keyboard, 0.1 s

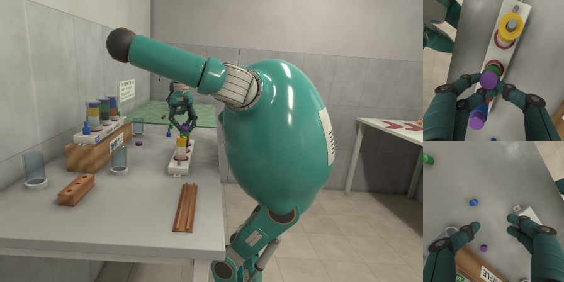R -153 234 1306, 0 100 0, 80 0 -59, 46, tips 0 -32 145, 12 31 147, -12 31 146. L -98 259 1058, 8 99 -7, -96 6 -28, 7, tips 0 11 143, 12 -27 148, -12 1 140. Base. Camera 386, 2 28 96, 100 -7 0

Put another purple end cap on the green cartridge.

R> x1 L> x7 middle 0 -1 1
